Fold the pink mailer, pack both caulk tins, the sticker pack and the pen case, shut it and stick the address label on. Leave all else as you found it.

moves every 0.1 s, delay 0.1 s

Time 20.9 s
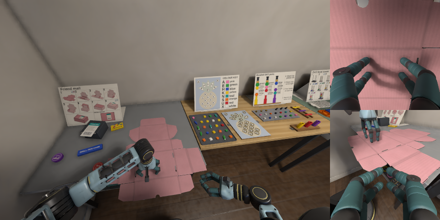C541 R546660296419539543546500589005t519489631i519511631m481511631r481489631e572608206 L475660312500600500401500489063t519539631i519461631m481461631r481539631e416606265

R495519501502501504500
R495518503502500503500 Lr500501500
R496518504501500502500 Lt500501500i500497500m500495500
R496518505501500502500
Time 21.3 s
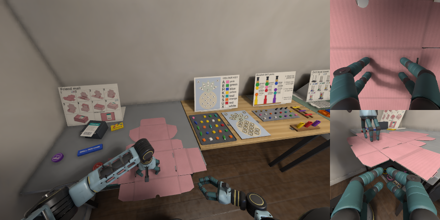C541 R545667296417533545548500588005t519489631i519511631m481511631r481489631e570611209 L475660312500600500401500489063t519539631i519461631m481461631r481539631e416606265

R493517505501500502500 Li500496500r500502500
R480511505
R467502505
R464490504498500496500
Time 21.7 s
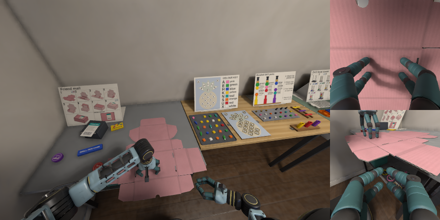C541 R541672297416530546548500588005t519489631i519511631m481511631r481489631e567613211 L475660312500600500401500489063t519540631i519461631m481461631r481540631e415606264

R471479504496500493500 Lm500494500
R481469503493500488500
R488463503491499484500
R487461503491497482500 Lt500502501
